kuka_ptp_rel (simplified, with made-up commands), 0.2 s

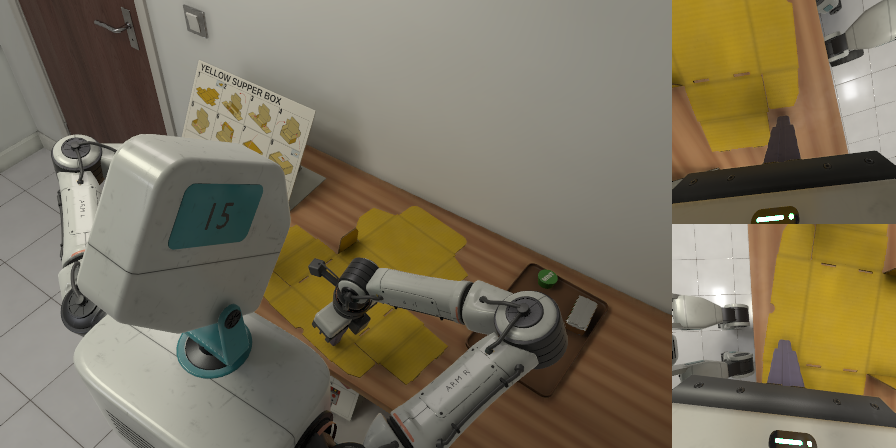R joints 112 24 -113 121 -84 54 16, 355 -3 17, 7 25 -97, 97 -22 1, 0. L joints 112 55 -115 114 -82 78 -46, 415 248 22, 1 0 -100, -98 22 -1, 0. Torso joints 221. Base. Camera -214 -386 1064, 58 38 -72, 56 -83 0

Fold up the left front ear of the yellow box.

R: PTP_REL {A1 -0.14, A2 -0.08, A3 -0.06, A4 -0.19, A5 0.00, A6 -0.01, A7 -0.12}
L: PTP_REL {A1 -1.89, A2 -0.22, A3 -0.66, A4 -0.26, A5 -1.68, A6 -1.68, A7 0.17}
